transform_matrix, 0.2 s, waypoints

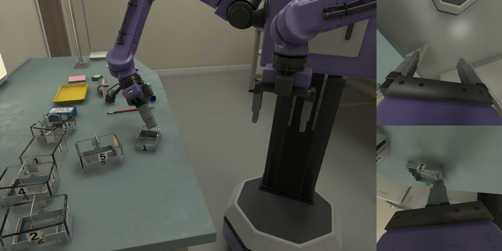R 388 -426 41, 19 57 -80, -87 -28 -41, 1. L 420 -60 146, 0 0 -100, 0 100 0, 94. Camera 1010 -24 431, -80 -36 -47, -41 91 0
right matrix: 0.457 -0.869 0.188 0.388 -0.770 -0.281 0.573 -0.426 -0.446 -0.406 -0.798 0.041; gripper: 0.001
left matrix: -1.000 0.000 0.000 0.420 0.000 1.000 0.000 -0.060 0.000 0.000 -1.000 0.146; gripper: 0.094

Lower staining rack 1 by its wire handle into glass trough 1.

right matrix: 0.453 -0.873 0.181 0.390 -0.772 -0.283 0.570 -0.425 -0.446 -0.398 -0.801 0.049; gripper: 0.000
